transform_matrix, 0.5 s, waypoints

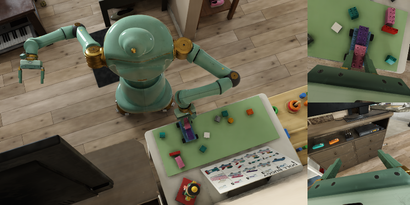R 180 -641 155, 93 -12 -35, -9 -99 10, 110. L 507 225 86, 42 10 -90, 22 -98 -1, 31. Base. Camera 937 5 1635, -35 3 -94, 11 99 -1
right matrix: 0.363 -0.091 0.927 0.180 0.059 -0.991 -0.121 -0.641 0.930 0.099 -0.354 0.155; gripper: 0.110
left matrix: 0.880 0.217 0.424 0.507 0.192 -0.976 0.100 0.225 0.435 -0.007 -0.900 0.086; gripper: 0.031
base: 0.000 0.000 0.000

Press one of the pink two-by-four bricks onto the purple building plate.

right matrix: 0.365 -0.091 0.926 0.182 0.060 -0.991 -0.121 -0.641 0.929 0.100 -0.357 0.155
left matrix: 0.888 0.216 0.406 0.508 0.194 -0.976 0.096 0.226 0.417 -0.006 -0.909 0.085; gripper: 0.042
